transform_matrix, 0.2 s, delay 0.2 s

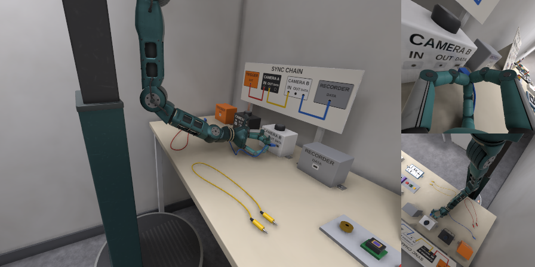R 459 -228 57, 62 -78 -11, -77 -63 10, 4, tips 0 -7 134, 9 5 138, -11 6 138. Base. Camera -155 -647 377, 51 77 -38, 85 -53 4
matrix: 0.144 -0.774 0.617 0.459 -0.023 -0.626 -0.780 -0.228 0.989 0.098 -0.108 0.057; gripper: 0.004; thumb: 0.000 -0.007 0.134; index: 0.009 0.005 0.138; middle: -0.011 0.006 0.138
base: 0.000 0.000 0.000

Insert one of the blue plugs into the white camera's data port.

matrix: 0.145 -0.773 0.617 0.468 -0.024 -0.626 -0.779 -0.233 0.989 0.098 -0.110 0.054; gripper: 0.000; thumb: 0.000 -0.008 0.135; index: 0.003 0.001 0.133; middle: -0.004 0.002 0.133
